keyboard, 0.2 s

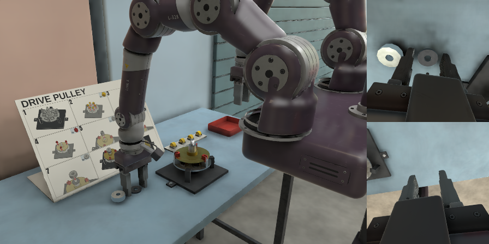R 209 307 1007, 0 100 1, 68 0 74, 40. L -141 492 737, 0 100 0, 67 0 74, 49. Base. Camera 1344, 0 36 93, 100 0 0

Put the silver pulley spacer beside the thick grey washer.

L> r24 x1
